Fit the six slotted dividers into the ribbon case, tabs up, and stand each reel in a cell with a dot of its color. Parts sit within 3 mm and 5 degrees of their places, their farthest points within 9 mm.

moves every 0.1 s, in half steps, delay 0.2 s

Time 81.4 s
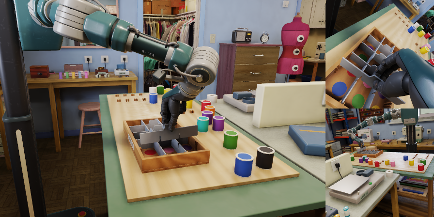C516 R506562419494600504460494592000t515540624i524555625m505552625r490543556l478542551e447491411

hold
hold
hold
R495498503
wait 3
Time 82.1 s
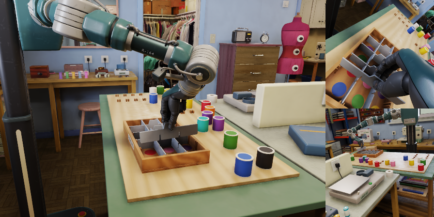C516 R506562419494600504460494592000t515540624i524555625m505552625r490543556l478542551e447491410

R498510502497498506500e524514516
R502520502496498510500
R501520504497498508500
R498514502
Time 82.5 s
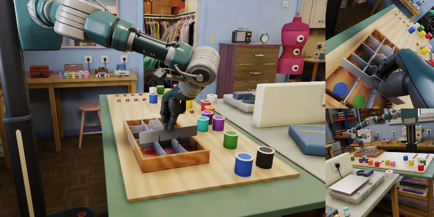C516 R506563419492600503460494591000t515540624i524555625m505552625r490543556l478542551e448491411

R494510501
R494510501
R496514501
R498516502
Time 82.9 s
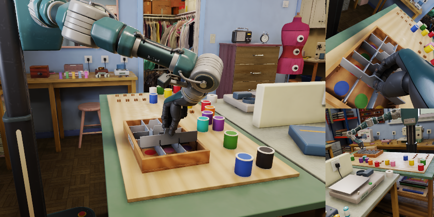C516 R507567419489599502459493591000t515540624i524555625m505552625r490543556l478542551e451494414

hold
hold
hold
R496514501t499515494i499494498m500490494l501499501
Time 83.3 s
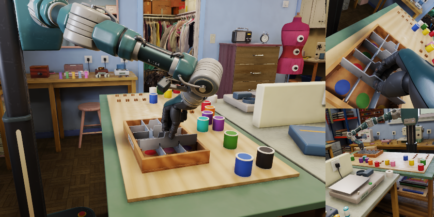C516 R507569419489599502460493591000t514540624i524555625m505552625r490543556l478542551e452496415

R496526501t501526487i498488495m499484490r500499501
R497530504t503537479i496482492m498479486
R496528501t504537479
R496526501r499501499
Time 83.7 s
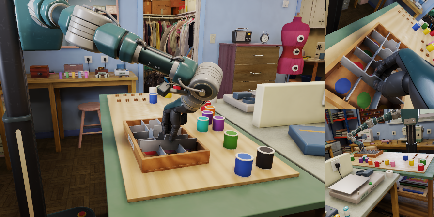C516 R507572419489599503460493591000t515541624i524554625m507552625r490543557l479541551e452497416

R496520501l500501499
R496512501
hold
hold
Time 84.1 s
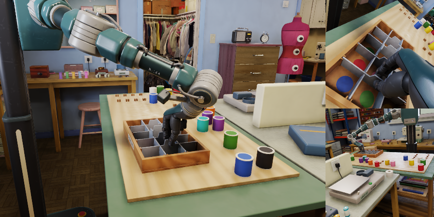C516 R507576419490599503460493591000t514542624i521554625m507552624r490543556l478542551e454500418

R498504502t501520491i500491496m499489494
R498500502t500499500i500499500m500499500
R496500501i500501500m499501500
Rt499499500i499502500m498501500
R496500501500500500500t499499500i499502500m499502500
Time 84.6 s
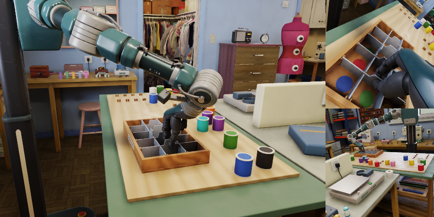C516 R507576419489599503459493591000t515541624i521554625m508553625r490543556l478542551e454500418

Rt500498500i499502500
Rt500493500i501506500m500508500r500498503l500498503
Ri502505500m500507500r500499503l500499503
Ri503503500m500505500r500498507l501498506
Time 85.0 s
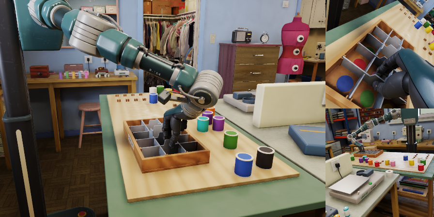C516 R507576419489599502459493591003t515538624i520557625m506555625r490543556l478542551e454500418

R495494503l500499503
R495474503r500500504l500500503
R496448501r500500502l500500502
R496418501r500500502
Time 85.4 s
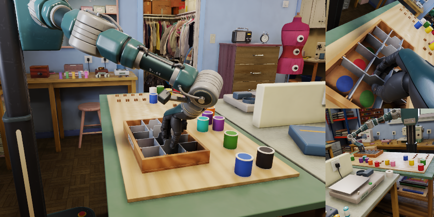C516 R507576419489599502459493591015t515532624i523562625m506562625r490541563l478540556e454500417

R496402501
R496392501l501500501
R496392501
R498392502
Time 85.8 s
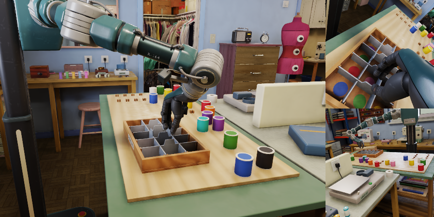C516 R507561419490599502459494591015t515532624i523562625m506562625r490541565l478540558e450492412

R498394502r500499501l500499501
R497402504
R496414501
R496438501e508490501
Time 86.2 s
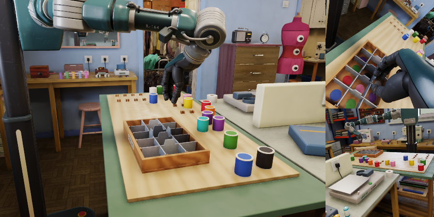C516 R507539419490599502459494591015t515532624i523562625m506562625r490540566l479539559e446485409

R498458502e508486503
R497476504
hold
hold
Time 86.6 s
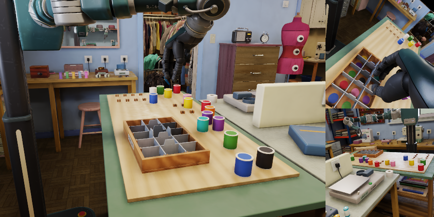C516 R507525419489599503460493591015t515532624i523562625m506562625r490540566l478539560e446482409

R496498501
R496498501
R496502501
R496512501e506516503
R496524501e506530503
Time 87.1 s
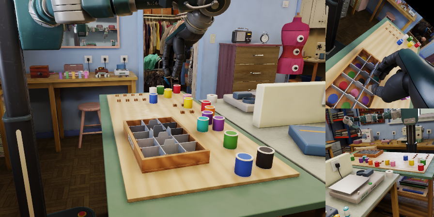C516 R507524419489599503460493591015t515532624i523562625m506562625r490540566l478539560e446482409

R496538501e506544503
R498548502e506550503
R495558503e506552503
R495554503e506550503
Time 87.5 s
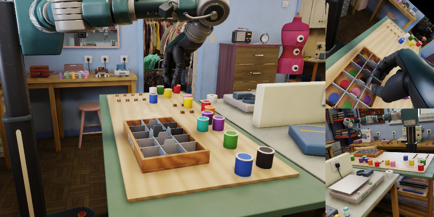C516 R507530419489599503460493591015t515532624i523562625m506562625r490540566l478539560e446487409

R496546501e506548503
R496540501e506548503
R495544503e506550503
R497546504e506550503
